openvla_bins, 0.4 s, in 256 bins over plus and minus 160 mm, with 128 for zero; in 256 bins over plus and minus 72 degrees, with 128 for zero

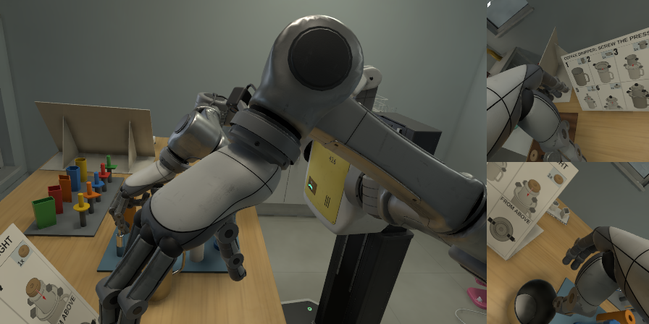R -219 136 699, -10 92 39, -96 1 -28, 55, tips 13 15 134, 26 86 135, 6 86 135, -11 44 71. L -58 121 306, -10 92 39, 77 -17 61, 104, tips 9 10 133, 25 -112 135, 6 -113 135, -11 -113 131. Base. Camera 601, 10 -92 -39

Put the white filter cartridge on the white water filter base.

127 129 128 128 128 128 135 128 128 128 128 128 128 128 128 128 128 128 128 128 128 128 128 128 128 255 128 128 128 128 128 128 128 128 128 128 128 128 92 46 138
